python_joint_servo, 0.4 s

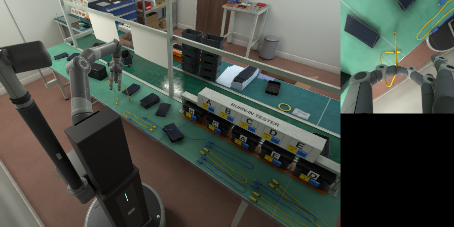R joints 27 54 -46 62 -106 -99 8, 530 -494 970, 8 12 -99, -68 73 3, 0, tips 0 -12 158, 30 95 176, 0 7 160, -30 95 176. Torso joints 705. Base. Camera -714 204 1868, 52 -53 -68, -73 -68 -3
arm.servo_j([0.473, 0.939, -0.809, 1.083, -1.849, -1.730, 0.142])
arm.gripper.move(0.000)
arm.move_thumb(0.000, -0.012, 0.158)
arm.move_index(0.030, 0.095, 0.176)
arm.move_middle(0.000, 0.007, 0.160)
arm.move_ring(-0.030, 0.095, 0.176)
torso.move(0.705)
base.move(0.000, 0.000, 0.000)

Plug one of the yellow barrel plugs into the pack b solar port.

arm.servo_j([0.452, 0.934, -0.846, 1.279, -1.872, -1.594, -0.123])
arm.move_thumb(0.000, -0.007, 0.155)
arm.move_index(0.030, 0.096, 0.176)
arm.move_middle(0.000, -0.002, 0.156)
